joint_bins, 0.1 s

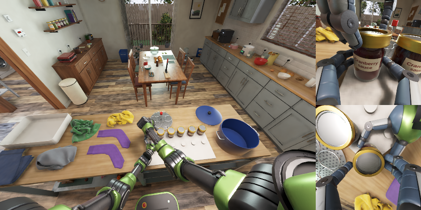R joints -29 27 61 -38 -74 -107, 615 1 979, -1 0 -100, -79 62 1, 74, tips 0 -45 145, 12 46 147, -12 45 147. L joints -26 11 37 155 -39 -67, 604 1 918, 99 -2 -13, -2 -100 0, 62, tips 0 40 145, 12 -40 147, -12 -40 147. Torso joints 826. Base. Camera 115 -9 1834, 69 -8 -71, -11 -99 0

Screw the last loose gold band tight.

132 125 133 143 140 99 152 128 128 128 128 128 128 128 128 128 128 128 128 128 128 128 94 128 127 127 128 130 127 128 130 127 128 128 128 128
